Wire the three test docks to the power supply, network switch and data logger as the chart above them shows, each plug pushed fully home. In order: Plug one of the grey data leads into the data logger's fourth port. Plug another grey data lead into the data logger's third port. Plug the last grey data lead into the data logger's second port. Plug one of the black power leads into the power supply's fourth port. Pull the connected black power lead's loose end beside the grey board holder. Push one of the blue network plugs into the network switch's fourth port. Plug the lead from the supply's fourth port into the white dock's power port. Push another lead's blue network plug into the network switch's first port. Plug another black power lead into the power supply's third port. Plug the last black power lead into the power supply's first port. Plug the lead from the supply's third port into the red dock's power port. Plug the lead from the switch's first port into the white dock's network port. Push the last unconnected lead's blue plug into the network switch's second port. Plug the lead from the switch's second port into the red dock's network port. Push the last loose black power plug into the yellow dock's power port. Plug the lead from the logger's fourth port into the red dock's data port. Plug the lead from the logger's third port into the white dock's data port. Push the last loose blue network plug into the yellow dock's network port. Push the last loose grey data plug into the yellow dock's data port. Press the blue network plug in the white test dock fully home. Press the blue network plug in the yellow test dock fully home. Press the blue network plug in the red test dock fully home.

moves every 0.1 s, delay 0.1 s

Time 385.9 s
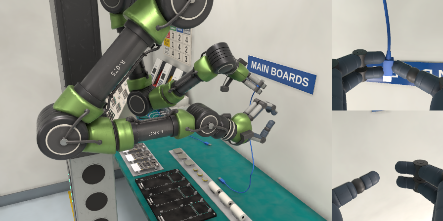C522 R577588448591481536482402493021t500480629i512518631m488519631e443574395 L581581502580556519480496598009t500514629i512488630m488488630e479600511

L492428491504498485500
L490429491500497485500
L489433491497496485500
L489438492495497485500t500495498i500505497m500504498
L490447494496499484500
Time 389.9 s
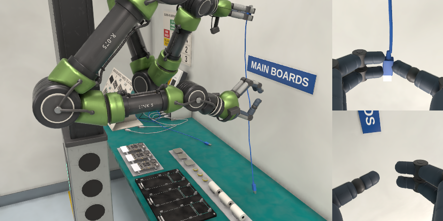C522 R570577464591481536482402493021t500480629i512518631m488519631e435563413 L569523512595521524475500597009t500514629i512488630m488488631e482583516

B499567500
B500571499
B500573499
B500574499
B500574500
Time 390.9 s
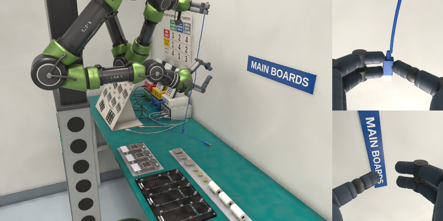C522 R540577532592481535482402493021t500480629i512518631m488519631e406563479 L539523580595521523476500597009t500514629i512488630m488488631e454583580

B500551500
B500544499
B500536499
B500528500
B500520500
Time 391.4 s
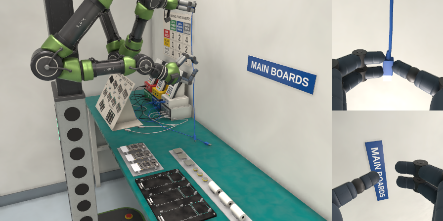C522 R530577555592481535482402493021t500480629i512518631m488519631e396563502 L529523603595521523476500597009t500514629i512488630m488488631e444583604

B500510500
Li500504499m500504498
hold
hold
hold
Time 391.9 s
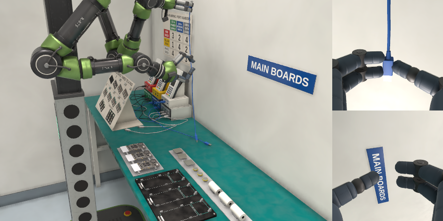C522 R528577559592481535482402493021t500480629i512518631m488519631e394563507 L527523607595521523476500597009t500514629i512487631m488488630e442583608

hold
hold
hold
hold
hold
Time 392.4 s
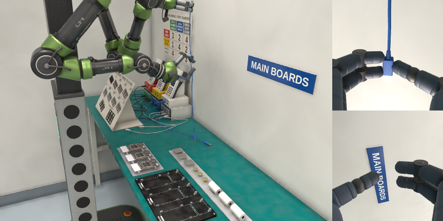C522 R528577559592481535482402493021t500480629i512518631m488519631e394563507 L527523607595521523476500597009t500514629i512487631m488488630e442583608

hold
hold
hold
hold
hold
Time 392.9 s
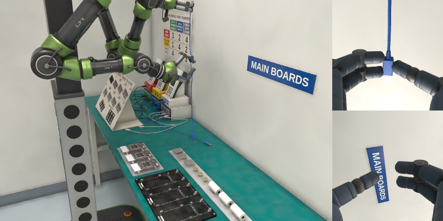C522 R528577559592481535482402493021t500480629i512518631m488519631e394563507 L528523607595521523476500597009t500514629i512487631m488488630e442583608

hold
hold
hold
hold
hold
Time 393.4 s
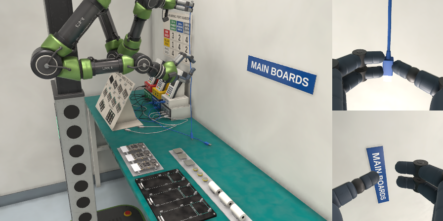C522 R528577559592481535482402493021t500480629i512518631m488519631e394563507 L527523607595521523476500597009t500514629i512487631m488488630e442583608

hold
hold
hold
hold
hold
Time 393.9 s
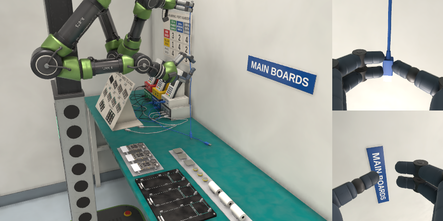C522 R528577559592481535482402493021t500480629i512518631m488519631e394563507 L527523607595521523476500597009t500514629i512487631m488488630e442583608

hold
hold
hold
hold
Li500505497
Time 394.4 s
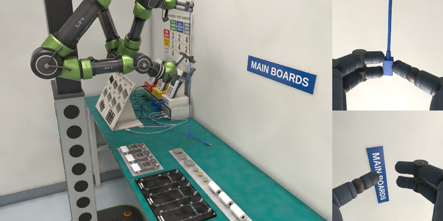C522 R528577559592481535482402493021t500480629i512518631m488519631e394563507 L527523607595521523476500597009t500514629i512487631m488488630e442583608

hold
hold
hold
hold
hold
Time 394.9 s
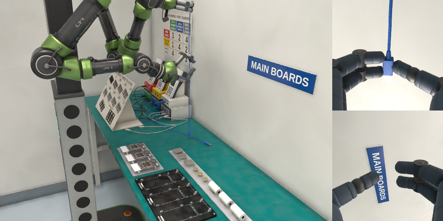C522 R528577559592481535482402493021t500480629i512518631m488519631e394563507 L527523607595521523476500597009t500514629i512488630m488488630e442583608

hold
hold
hold
hold
hold
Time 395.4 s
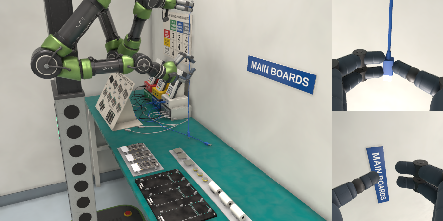C522 R528577559592481535482402493021t500480629i512518631m488519631e394563507 L527523607595521523476500597009t500514629i512488630m488488630e442583608

hold
hold
hold
hold
hold
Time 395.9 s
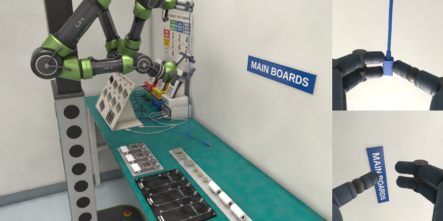C522 R528577559592481535482402493021t500480629i512518631m488519631e394563507 L527523607595521523476500597009t500514629i512488630m488488630e442583608

hold
hold
hold
hold
hold
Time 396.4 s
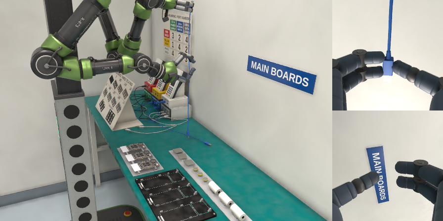C522 R528577559592481535482402493021t500480629i512518631m488519631e394563507 L527523607595521523476500597009t500514629i512488630m488488630e442583608

hold
hold
hold
hold
hold
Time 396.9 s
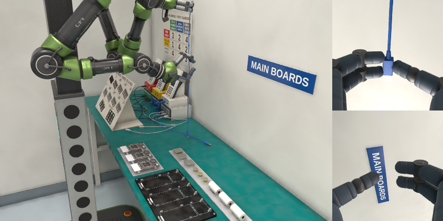C522 R528577559592481535482402493021t500480629i512518631m488519631e394563507 L527523607595521523476500597009t500514629i512488630m488488630e442583608

hold
hold
hold
hold
hold
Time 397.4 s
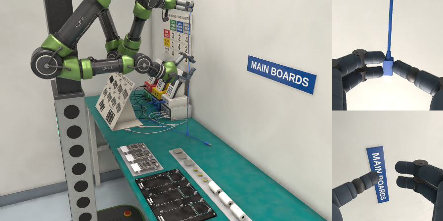C522 R528577559592481535482402493021t500480629i512518631m488519631e394563507 L527523607595521523476500597009t500514629i512488630m488488630e442583608

L479502499501496497500
L459507499502491494500
L442516505503489491500
L440525514504490490500m500505497
L449538526504493493500t500494497i500506497
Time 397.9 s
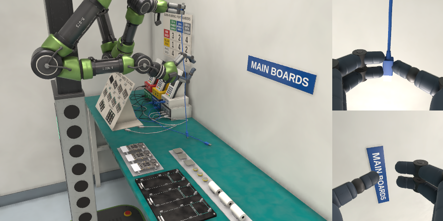C522 R529577559592481535482402493021t500480629i512518631m488519631e394563507 L515526607594514532468499595009t500514629i512488630m488488630e435585610

L463548535503496496500m500506497
L476556541501498500500
L485560543499499502500
L490561543498499505500m500505498
L492560543496498507500
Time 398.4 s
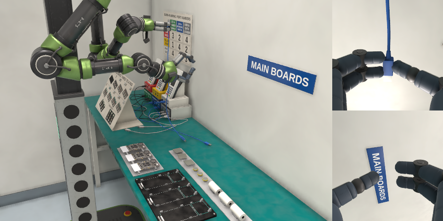C522 R528577559592481535482402493021t500480629i512518631m488519631e394563507 L502547622593510536464498593009t500514629i512488630m488489630e411591635

L493558543495496510500
L493556545493494513500m500505497
L494555546491492517500
L495553548489490520500
L496552549487489523500
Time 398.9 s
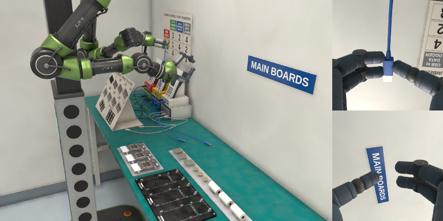C522 R528577559592481535482402493021t500480629i512518631m488519631e394563507 L499572641587528541458500591009t500514629i512488630m488489630e393587648

L495552549486489525500
L493552548485490525500
L490552547485491525500
L487553546486493524500
L484554546486495523500
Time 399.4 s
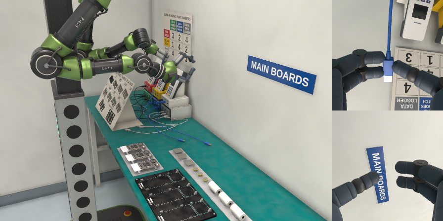C522 R528577559592481535482402493021t500480629i512518631m488519631e394563507 L496593659567560543446501584009t500514629i512488630m488489630e389587639

L481555544487498521500
L479555543488500519500
L478555542489501518500
L477555542489502517500
L477555543489502517500
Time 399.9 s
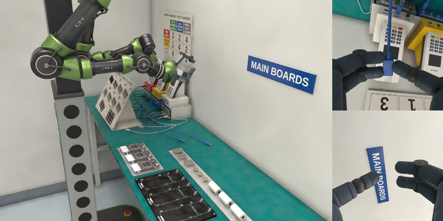C522 R528577559592481535482402493021t500480629i512518631m488519631e394563507 L486619679542586529443500582009t500514629i512488630m488489630e390588628

L477555543490503516500
L478555544491504516500
L479554545492504516500
L480554546492505515500
L482553548492505515500
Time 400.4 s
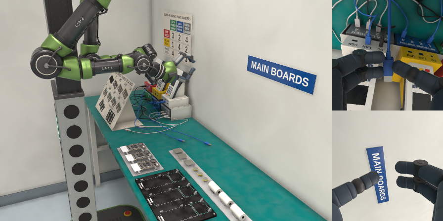C522 R528577559592481535482402493021t500480629i512518631m488519631e394563507 L476642697522597513447501585009t500514629i512488630m488489630e401590625

L483553549493506515500
L485552551494507515500
L486552551495507514500
L487552550496508512500
L486555539498508506500
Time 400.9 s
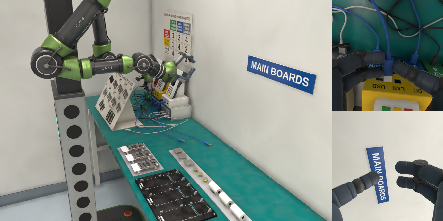C522 R528577559592481535482402493021t500480629i512518631m488519631e394563507 L469665717503600501455501589009t500514629i512488630m488489630e417591637

L487557527500508500500
L496552516501507496500
L506541511502506495500
L510524506
L507511502
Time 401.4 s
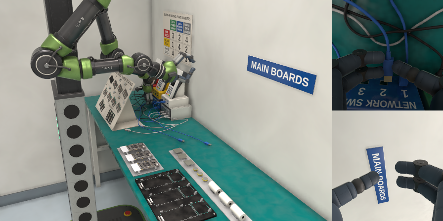C522 R528577560592481535482402493021t500480629i512518631m488519631e394563507 L466685727503600499463502593009t500514629i512488630m488489630e425588650

hold
Lt500496498i500505497m500503499
hold
hold
hold
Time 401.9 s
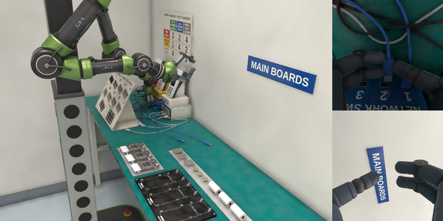C522 R528577559592481535482402493021t500480629i512518631m488519631e394563507 L468688727504600500465502594009t500514629i512488630m488488630e427588652

L505501500499502501500
L509501499498503501500
L510501500
hold
hold
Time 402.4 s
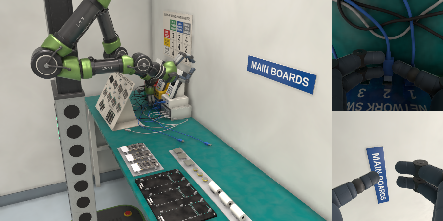C522 R528577559592481535482402493021t500480629i512518631m488519631e394563507 L470689727503600498467503594009t500514629i512488630m488488630e429587653

Lt500495498
Lt500494497i500506497m500504498
Lt500495498i500505497m500503498
Lt500496499m500503499
L501500500499500500500i500504498
L502500500498500500500t500496498
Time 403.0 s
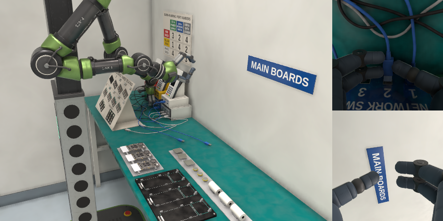C522 R528577559592481535482402493021t500480629i512518631m488519631e394563507 L470689727503600498467503594009t500514629i512488630m488488630e429587654

L504500501i500505497
L505500502
L506500502
L505500502
hold
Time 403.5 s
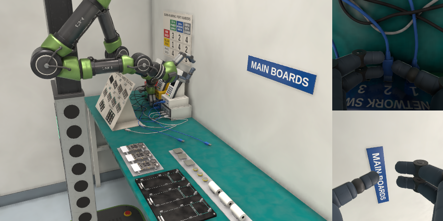C522 R528577559592481535482402493021t500480629i512518631m488519631e394563507 L472689728503600497467504594009t500514629i512487630m488488631e431586655

hold
hold
L503499502501500498500t500495498i500506497m500504498
L505499503501501497500t500491495i500509495m500507496
L506499503502501496500t500488493i500511494m500510494
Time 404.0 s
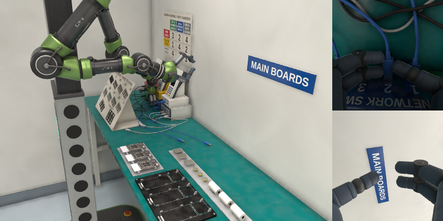C522 R528577559592481535482402493021t500480629i512518631m488519631e394563507 L472688728504600497467504594009t500514629i512487630m488488631e431586656

L507498503502501495500
L509498504i500512494
L510498504
L511498505
L512498506
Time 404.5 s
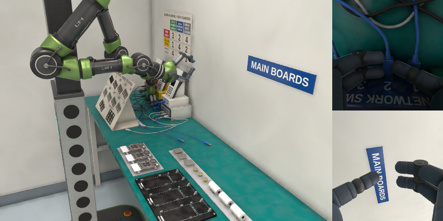C522 R528577559592480535482402493021t500480629i512518631m488519631e394563507 L473689729508600498468504595008t500513628i512487630m488489630e430587655

L511498505
Lt500488493i500511495
hold
hold
hold
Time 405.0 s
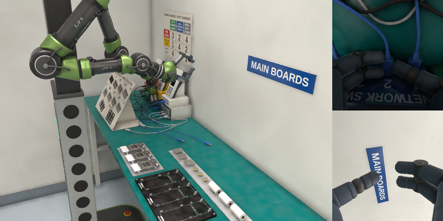C522 R527577559592480535482402493021t500480629i512518631m488519631e394563507 L474689729509600499468504595008t500513628i512487630m488489630e431586656

L505499502
L501499501
L499500500
L498500499
hold
hold
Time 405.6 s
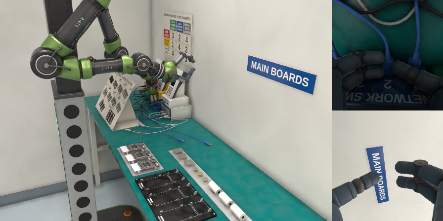C522 R528577559592481535482402493021t500480629i512518631m488519631e394563507 L474689729509600499468504595008t500513628i512487630m488489630e430587655

hold
Lt500491495i500508496m500507496
Lt500497498i500503499m500503499
Lt500501500i500499500m500499500
Lt500502500i500498500m500498500
Lt500503500i500497500m500497500
Lt500504500i500496500m500496500
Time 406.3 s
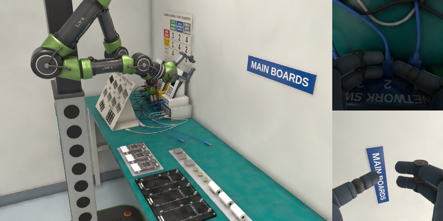C522 R528577559592481535482402493021t500480629i512518631m488519631e394563507 L474688729509600499468504595010t500514628i512486631m488487631e430587655

Lt500505500
Lt500505501
hold
Lt500504502
L499499500t500504502
L496496499t500505502
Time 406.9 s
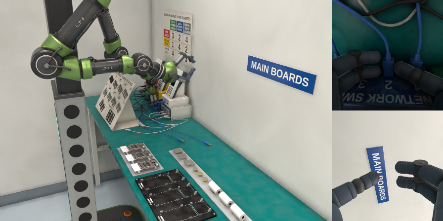C522 R528577559592481535482402493021t500480629i512518631m488519631e394563507 L474688729509600499468504595017t500517627i512482631m488483631e430587655

L493491498
L487483496
L484478494t500502501
L486482494t500498501m500498500
L492489496t500498500
